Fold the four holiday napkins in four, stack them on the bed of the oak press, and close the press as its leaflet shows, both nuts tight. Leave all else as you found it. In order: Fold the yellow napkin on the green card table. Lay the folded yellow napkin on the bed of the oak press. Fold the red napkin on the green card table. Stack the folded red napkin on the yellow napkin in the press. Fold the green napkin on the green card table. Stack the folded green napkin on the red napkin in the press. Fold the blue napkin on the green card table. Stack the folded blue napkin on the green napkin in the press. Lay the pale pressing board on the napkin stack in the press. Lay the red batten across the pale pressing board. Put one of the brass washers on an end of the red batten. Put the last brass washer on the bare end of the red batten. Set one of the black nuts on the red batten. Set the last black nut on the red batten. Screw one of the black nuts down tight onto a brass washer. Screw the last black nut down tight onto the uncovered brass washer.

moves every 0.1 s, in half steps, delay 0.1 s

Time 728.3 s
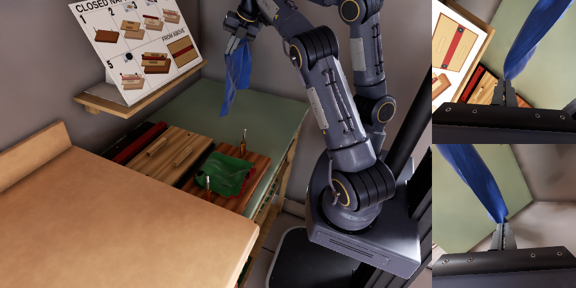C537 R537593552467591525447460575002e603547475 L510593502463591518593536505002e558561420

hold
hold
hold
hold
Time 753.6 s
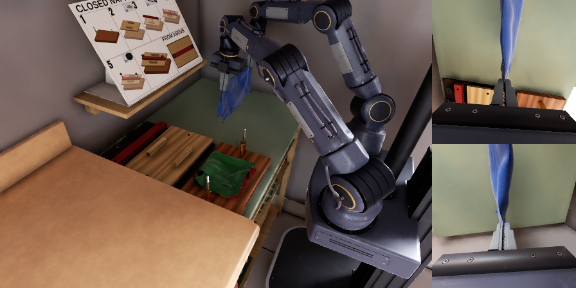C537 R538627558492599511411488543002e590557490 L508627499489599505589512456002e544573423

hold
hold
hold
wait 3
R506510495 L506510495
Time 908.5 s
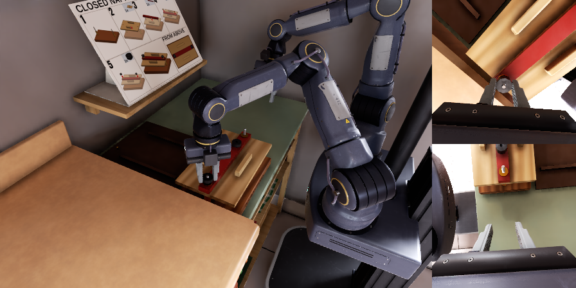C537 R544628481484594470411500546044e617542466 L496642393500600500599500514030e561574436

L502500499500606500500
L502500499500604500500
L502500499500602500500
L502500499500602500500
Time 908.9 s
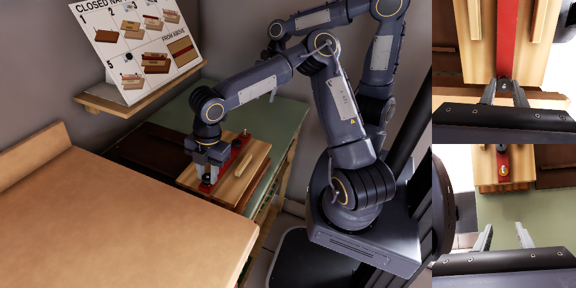C537 R544628481484594470411500546044e617542466 L496642393500600500582500443030e564565428

L502500499500604500500
L502500499500604500500
L502500499500604500500e505470454
L502500499500604500500e502484473
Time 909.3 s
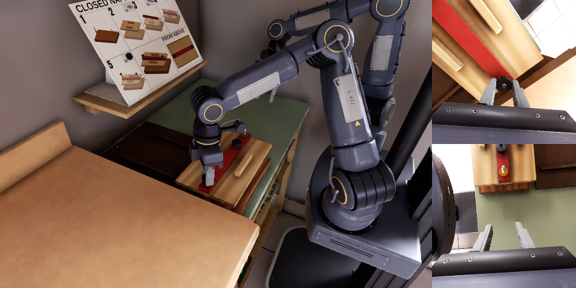C537 R544628481484594470411500546044e617542466 L496642393500600500521500402030e565556418

L502500499500602500500e501498494
L502500499498604501500e498500501
L502500499498602501500e498502504
L502500499498604501500e498500501
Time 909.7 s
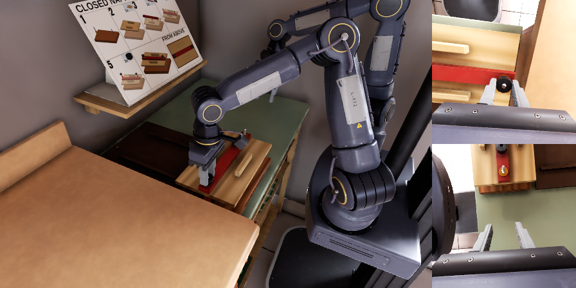C537 R544628481484594470411499546044e618542466 L496642393500600500448500414030e566554414

L502500499498604501500e500502503
L502500499498606501500e498502501
L502500499498604501500e500502503
L502500499498604501500e499504506
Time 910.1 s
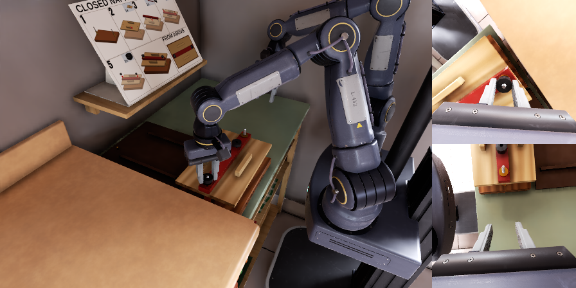C537 R544628481484594470411500546044e618542466 L496642393500600501404500473030e566554414

L502500499498602501500e500502503
L502500499498602501500e501494489
L502500499498604501500
L502500499498596501500
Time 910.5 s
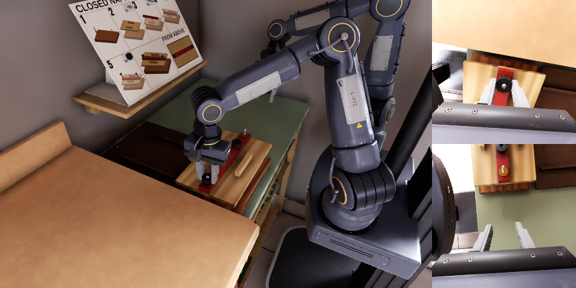C537 R544628481484594470411500546044e618542466 L496642393500600500412500547030e566554413

L502500499500562500500
hold
hold
L502500499500500500500
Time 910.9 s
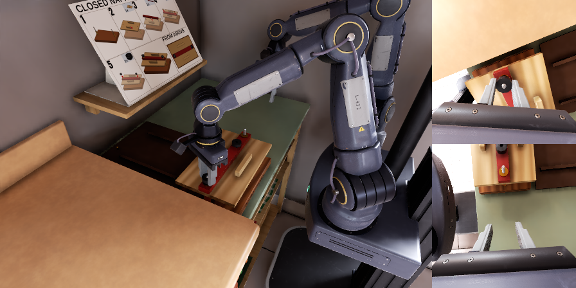C537 R544628481484594470411500546044e618542466 L496642393500600500442500581030e566550406

hold
L502500499500500500511
hold
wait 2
L501498502501492502500
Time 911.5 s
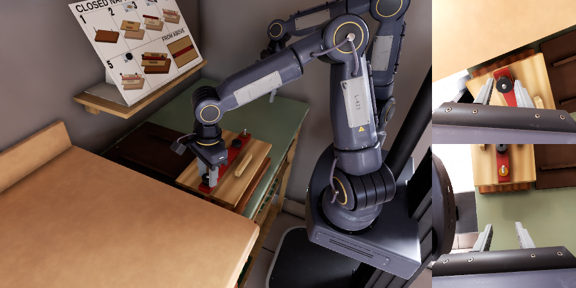C537 R544628481484594470411500546044e618542466 L496642393500600500442500581040e566550406

L501498502501458502500e500514530
L502498499500420500500
L502498499500400500500
L502498499500398500500
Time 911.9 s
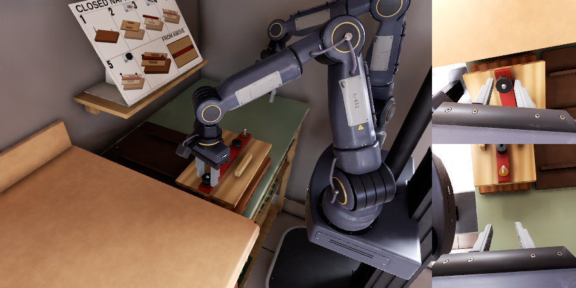C537 R544628481484594470411499546044e618542466 L496642393500600500420500560040e566553412

L503500500503398500500e493538556
L502500499503398500500
L502500499500398500500
L502498499500396500500
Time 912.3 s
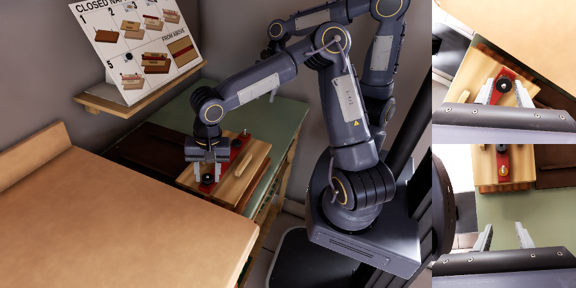C537 R544628481484594470411499546044e618542466 L496642393499600500400499490040e565560423

L503498500500398500500e489544544
L502498499500396500500
L502500499500396500500
L502500499501396502500e484546532
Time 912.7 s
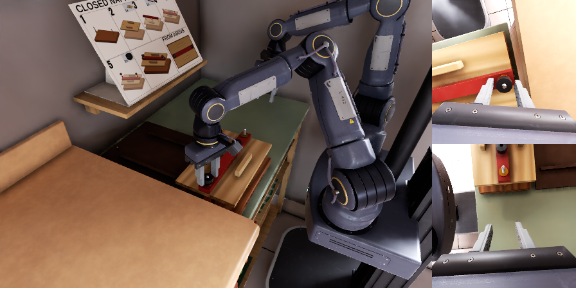C537 R544628481484594470411499546044e618542466 L496642393500600500434500425040e563569432

L502500499501396502500
L502500499500396500500
L502498499502396499500e483544523
L502498499503396500500
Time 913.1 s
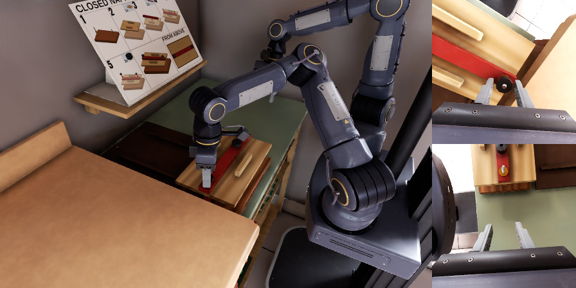C537 R544628481484594470411500546044e618542466 L496642393499600500503500400040e560578438

L502500499500398500500
L502500499500396500500e483542518
L502498499500396500500
L502500499500396500500
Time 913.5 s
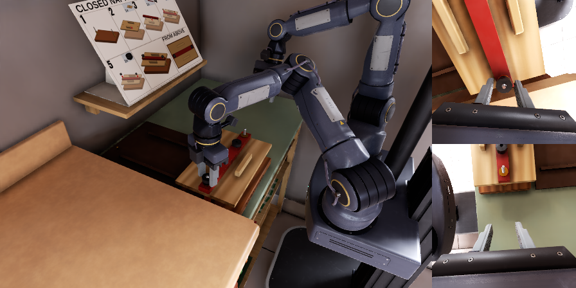C537 R544628481484594470411499546044e618542466 L496642393500600500571500429040e557587442

L502500499501396502500e495514504
L502498499501396502500
L502498499503396500500e499498498
L502500499502396499500
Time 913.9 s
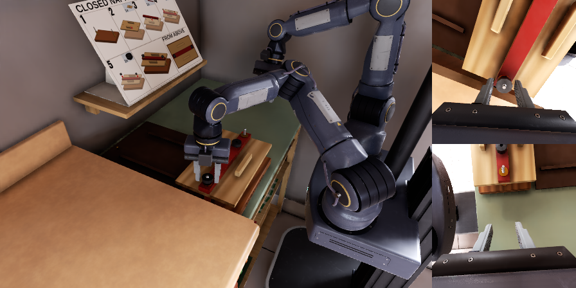C537 R544628481484594470411500546044e618542466 L496642393499600500600501497040e555591444

L502500499502396499500e499498498
L502498499500396500500e500500500
L503498500500396500500e502496499
L502498499500396500500e500500500
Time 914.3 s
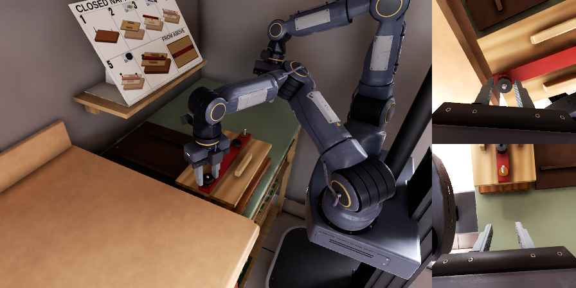C537 R544628481484594470411500546044e618542466 L496642393500600500575500566040e555591444

L502500499501396502500
L502498499501404502500e499498498
L502500499502438499500
L502498499502476499500
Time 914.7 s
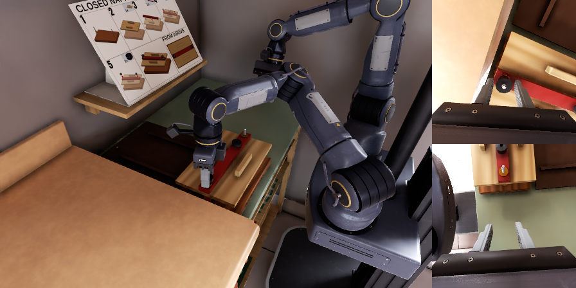C537 R544628481484594470411500546044e618542466 L496642393499600500511500599040e555592444

L502500499500496500500
L502498499500500500496
hold
L502498499500500500496
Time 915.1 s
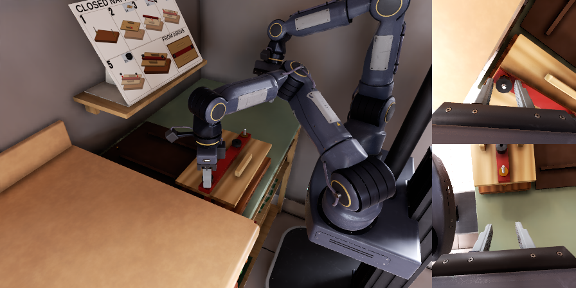C537 R544628481484594470411500546044e618542466 L496642393500600500500500600040e555591444

hold
L502500499500500500496
hold
L502500499500500500496
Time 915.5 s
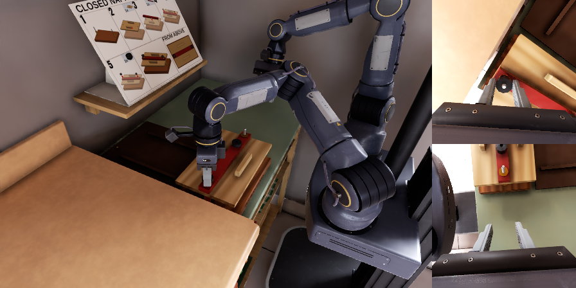C537 R544628481484594470411500546044e618542466 L496642393500600500500500600032e555591444

hold
L502498499
L502498499500500500496
L502498499500500500496
L502498499500500500505
hold
L502498499500508500500
L502498499498540501500
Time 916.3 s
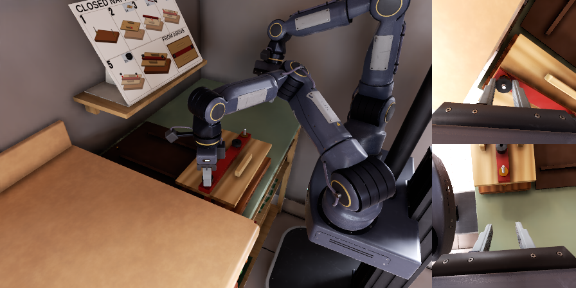C537 R544628481484594470411500546044e618542466 L496642393500600500500500600031e555591444

L502498499498574501500
L502498499500594500500
L502498499500598500500
L502498499500596500500
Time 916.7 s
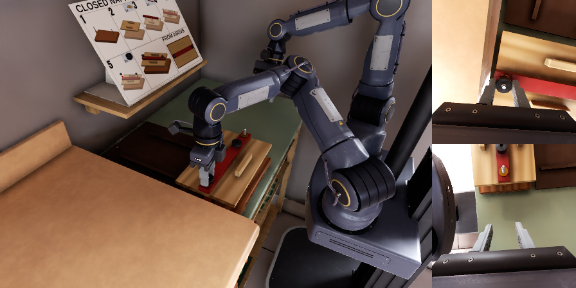C537 R544628481484594470411500546044e618542466 L496642393500600500544500590031e557586442

L502498499500598500500
L502498499498598501500e514466482
L502498499498596501500
L502498499500598500500
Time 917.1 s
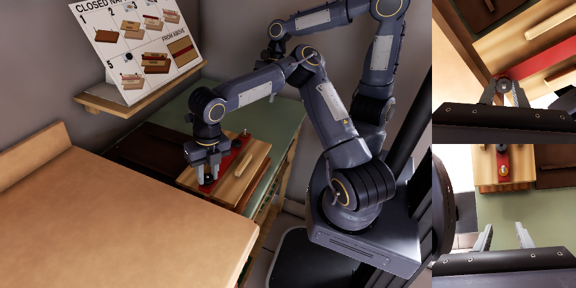C537 R544628481484594470411500546044e618542466 L496642393500600500592500540031e560578438

L502498499500598500500
L502498499500596500500
L502498499500598500500
L502498499500596500500e508466468
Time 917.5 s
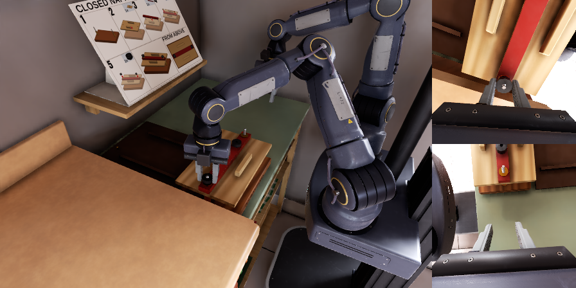C537 R544628481484594470411500546044e618542466 L496642393500600500596500471031e562569432

L502498499500594500500
L502498499500596500500
L502498499500590500500
L502498499500558500500
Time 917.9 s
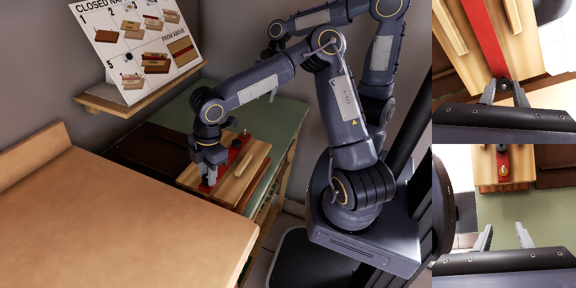C537 R544628481484594470411500546044e618542466 L496642393500600500554500416031e564561424

L502498499500524500500
hold
hold
L502498499500538500500
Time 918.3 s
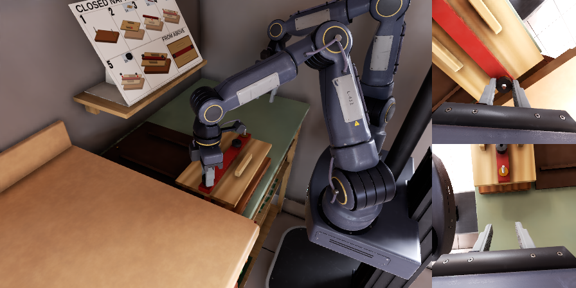C537 R544628481484594470411500546044e618542466 L496642393500600500530500405031e565558420

L502498499500578500500
L502498499500596500500e503478465
L502498499500596500500e501494492
L502498499500598500500e500500500
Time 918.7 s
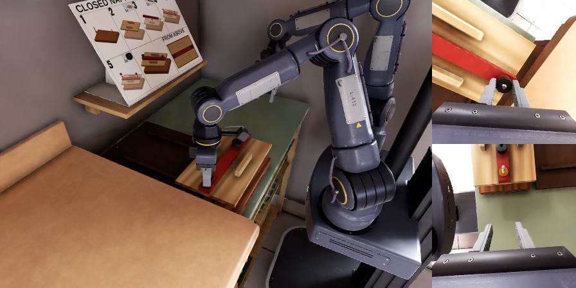C537 R544628481484594470411500546044e618542466 L496642393500600500487500401031e566555415

L502498499498596501500e499498498
L502498499498596501500e500500500
L502498499498598501500e500500500
L502498499498598501500e500500497
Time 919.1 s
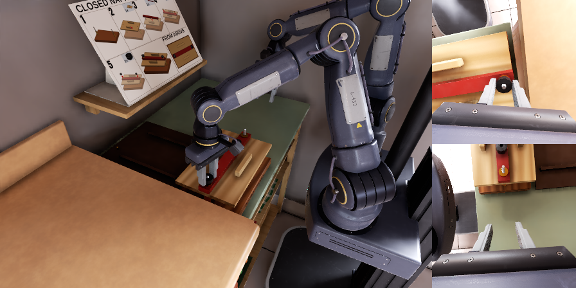C537 R544628481484594470411499546044e618542466 L496642393500600500426500433031e566554414

L502498499498596501500e498500501
L502498499498596501500e498502504
L502498499498598501500e498504504
L502498499498598501500e498502501
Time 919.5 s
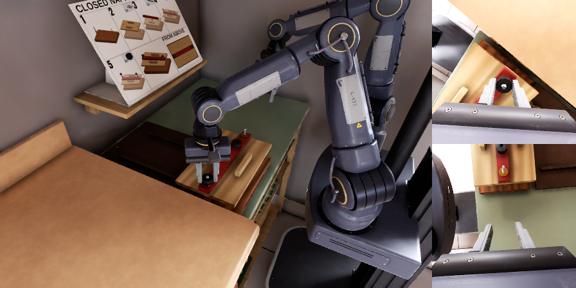C537 R544628481484594470411499546044e618542466 L496642393500600500400500498031e566554414

L502498499500598500500e500496490
L502500499500598500500
L502500499500590500500
L502498499500558500500
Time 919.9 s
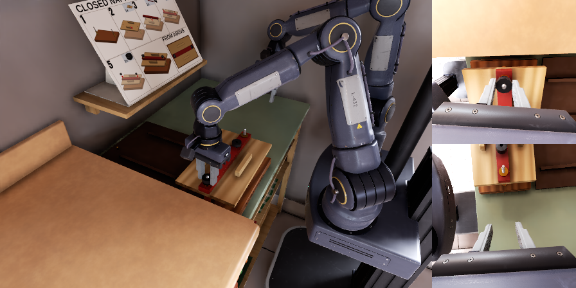C537 R544628481484594470411500546044e618542466 L496642393500600500423500563031e566553411

L502498499500522500500
hold
hold
L502498499500500500510
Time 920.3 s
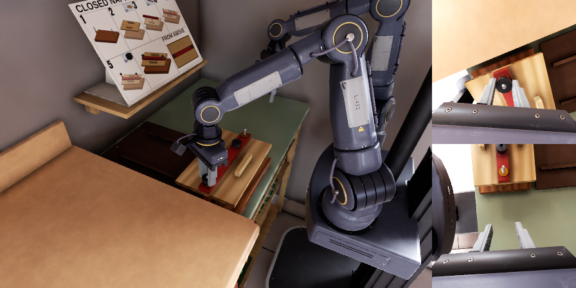C537 R544628481484594470411500546044e618542466 L496642393500600500442500581031e566551407

L502498499500500500509
hold
hold
L503500500500492500500
L503500500500458500500
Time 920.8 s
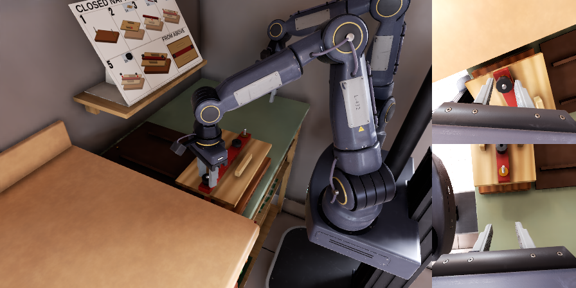C537 R544628481484594470411500546044e618542466 L496642393500600500442500581041e566551407

L503498500500420500500e498526552
L501498502500400500500
L500500500501398502500
L500500497501396502500
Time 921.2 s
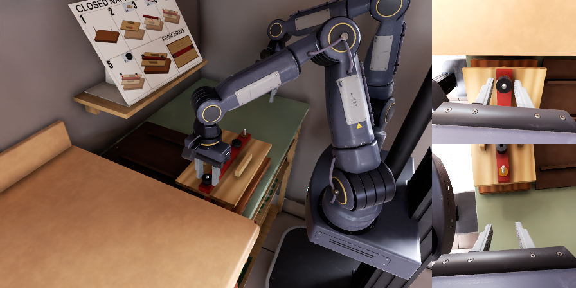C537 R544628481484594470411499546044e618542466 L496642393500600500411500545040e566555415

L503498498500396500500e490542553
L502498499500396500500
L500500500501398502500
L502500499501396502500e487544543
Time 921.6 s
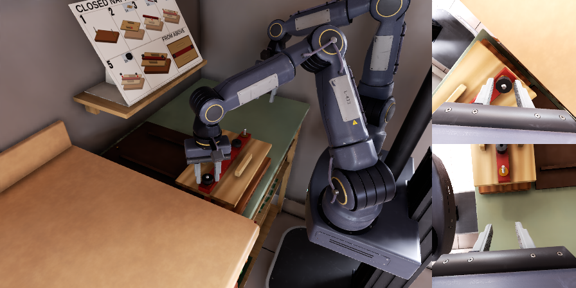C537 R544628481484594470411500546044e618542466 L496642393500600500404500472040e564563426

L503500500502396499500
L503498500502398499500
L502498499500396500500e486546534
L502498499500398500500
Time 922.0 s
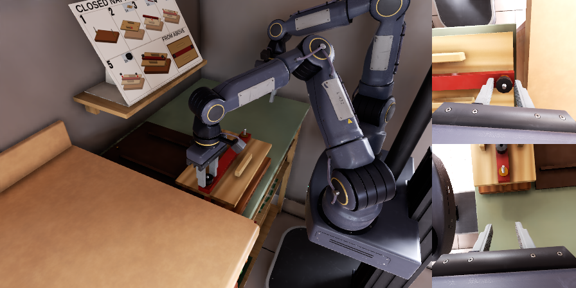C537 R544628481484594470411499546044e618542466 L496642393500600500450500413040e562572434

L502500499500396500500
L500500497501396502500e486544524
L502500499501398502500
L502500499500398500500
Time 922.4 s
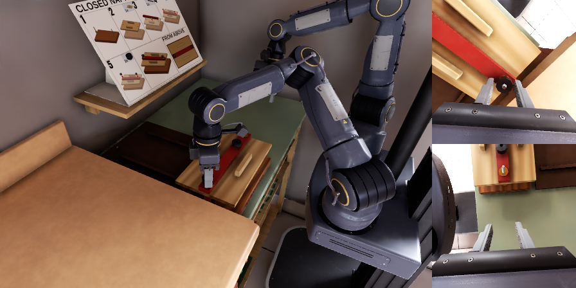C537 R544628481484594470411500546044e618542466 L496642393499600500523500403040e559581440

L502498499502396499500e482542516
L502498499502396499500
L502500499500396500500
L502500499500396500500e492514503
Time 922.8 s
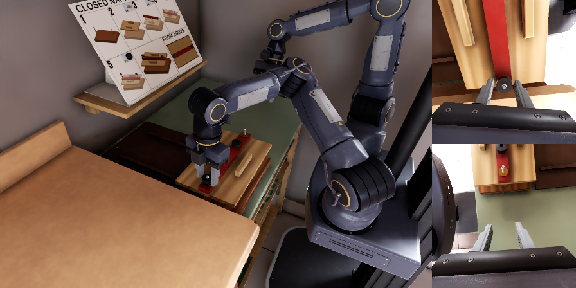C537 R544628481484594470411499546044e618542466 L496642393500600500583500444040e556589443

L502498499500396500500
L502498499501396502500e498504501
L502500499501398502500e500500500
L504500499502396499500e500494497
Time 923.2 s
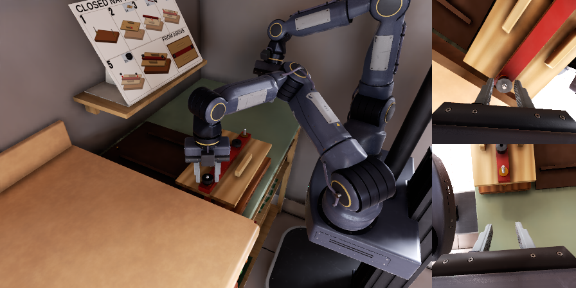C537 R544628481484594470411500546044e618542466 L496642393499600500599501516040e555592444

L502500499502396499500e499498498
L502498499500396500500e502496499
L502498499500396500500e500500500
L502498499501398502500
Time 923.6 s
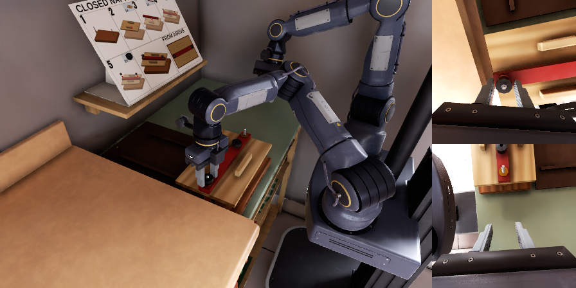C537 R544628481484594470411500546044e618542466 L496642393500600500560500580040e555591444

L502498499501404502500e500500500
L502500499500438500500
hold
hold
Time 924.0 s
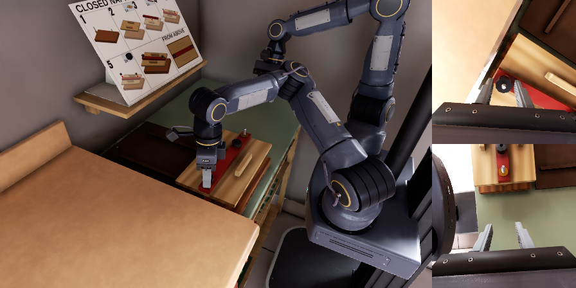C537 R544628481484594470411499546044e618542466 L496642393499600500502500600040e555592444

L502498499500500500496
hold
L502498499500500500496
hold
L502500499500502500496
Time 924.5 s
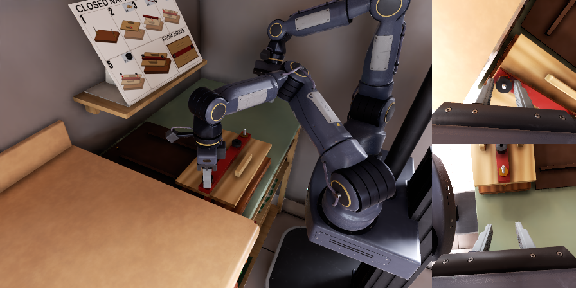C537 R544628481484594470411500546044e618542466 L496642393500600500500500600036e555592444

hold
hold
L502498499500500500496
hold
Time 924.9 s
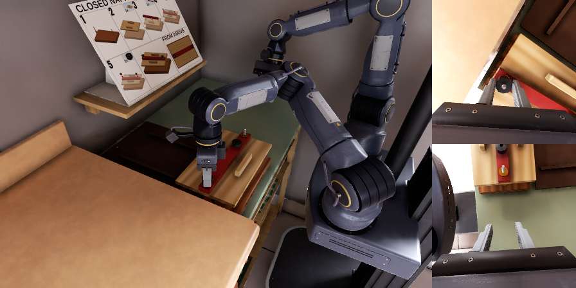C537 R544628481484594470411500546044e618542466 L496642393500600500501500600032e555592444

L502498499501500502496
L502498499501500502505
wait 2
L502498499500544500500
L502498499500588500500
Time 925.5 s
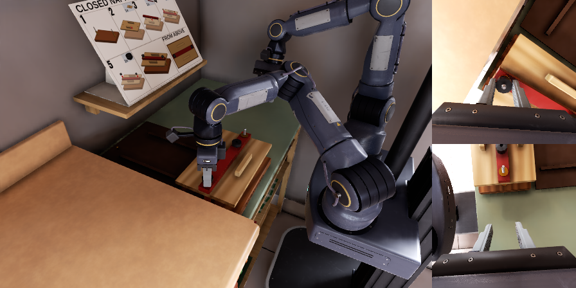C537 R544628481484594470411500546044e618542466 L496642393499600500501500600031e555592444

L502498499500608500500
L502498499500608500500
L502498499499612498500
L502498499499608498500
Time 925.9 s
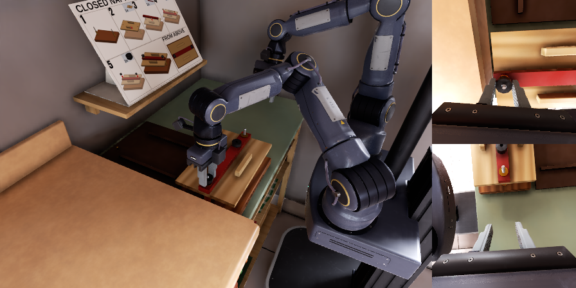C537 R544628481484594470411500546044e618542466 L496642393499600500566500576031e558583441

L502498499500612500500e513460477
L502498499500602500500
L502498499500566500500
L502498499500524500500
